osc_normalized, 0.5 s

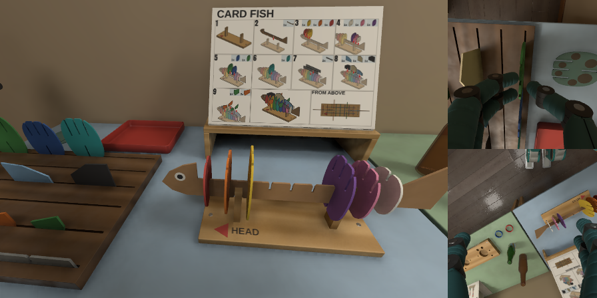R 317 -196 485, 0 0 -100, 0 100 0, 126, tips 0 -75 146, 12 74 147, -12 74 147. L 244 785 136, -5 -3 -100, 89 45 -6, 10, tips 0 14 146, 12 -13 147, -12 -13 147. Base. Head 32 32. Camera 185 47 282, 72 44 -53, 52 -85 0

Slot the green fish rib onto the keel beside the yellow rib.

[0.000, 0.000, 0.000, 0.000, 0.000, 0.000, -1.00, 0.000, 0.000, 0.000, 0.000, 0.000, 0.000, 0.000, 0.000, 0.000, -0.017, -0.018, -0.095, 0.010, 0.007, 0.014, 0.84, 0.000, 0.000, 0.000, 0.000, 0.000, 0.000, 0.000, 0.000, 0.000, 0.000, 0.000, 0.000, 0.000, 0.000]
